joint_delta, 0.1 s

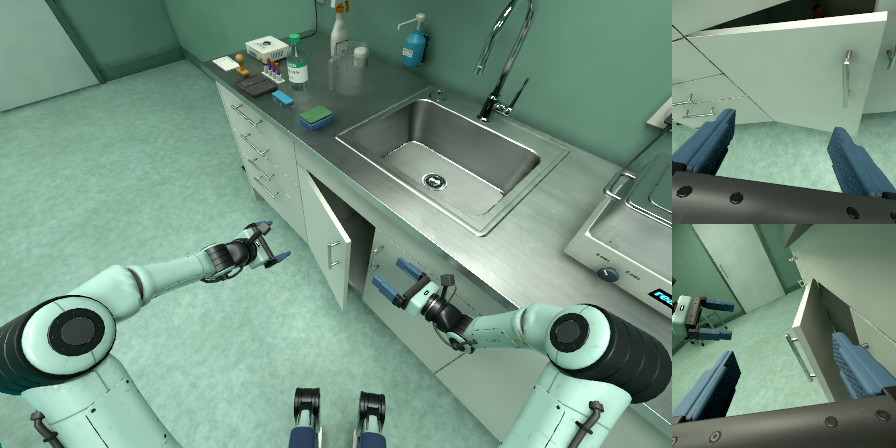R joints 18 30 0 125 111 68 16, 398 -113 779, 69 72 -8, 68 -68 -25, 94. L joints 34 22 29 108 95 9 2, 482 211 774, 70 -35 -62, -68 -58 -45, 94. Torso joints 172. Camera 36 5 1447, 61 4 -79, 7 -100 0

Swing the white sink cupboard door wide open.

R500500500500500500500500 L394548547417558307580500
